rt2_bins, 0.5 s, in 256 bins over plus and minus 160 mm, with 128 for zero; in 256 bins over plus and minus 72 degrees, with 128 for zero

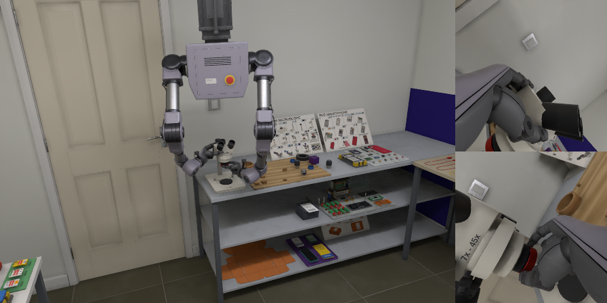R 174 -14 912, 43 90 2, 90 -42 -15, 26, tips 13 19 124, 23 75 125, 5 45 64, -12 43 57, -28 40 51. L 170 23 1019, 26 -96 11, -94 -28 -18, 75, tips 14 -4 125, 25 -99 126, 5 -90 125, -12 -43 56, -28 -40 51. Base. Camera -1672 -3 1639, 94 -1 -33, -3 -100 -5

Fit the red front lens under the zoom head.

0 132 128 129 128 128 190 226 128 128 128 128 127 127 128 128 127 128 128 127 128 129 128 128 128 128 128 128 128 94 128 128 128 128 127 127 128 128 128 128 128 128 128 128 128 128 128 128
